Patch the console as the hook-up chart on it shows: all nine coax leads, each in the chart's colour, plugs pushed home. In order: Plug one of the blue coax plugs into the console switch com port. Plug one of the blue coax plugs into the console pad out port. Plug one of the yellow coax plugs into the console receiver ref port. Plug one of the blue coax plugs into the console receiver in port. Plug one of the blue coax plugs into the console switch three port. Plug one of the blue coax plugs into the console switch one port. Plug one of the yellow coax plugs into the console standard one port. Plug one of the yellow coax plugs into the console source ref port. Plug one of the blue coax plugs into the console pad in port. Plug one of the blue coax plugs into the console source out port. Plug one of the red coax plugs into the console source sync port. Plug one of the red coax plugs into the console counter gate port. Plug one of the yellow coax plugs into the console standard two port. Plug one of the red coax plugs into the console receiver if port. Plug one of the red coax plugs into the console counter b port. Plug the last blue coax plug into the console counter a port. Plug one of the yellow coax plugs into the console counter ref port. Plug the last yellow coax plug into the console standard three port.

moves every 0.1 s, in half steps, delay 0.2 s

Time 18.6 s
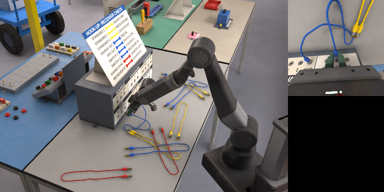C536 R480771572457588519460500408014e558652528

R486500505499500498500
R485500506
R489498506
R489498506
R488498507
R483498508
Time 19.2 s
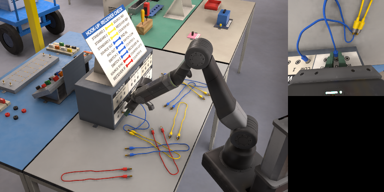C536 R476771574458589518460500408014e556653528

R479498508
R482500509
hold
R497498502
R502498499
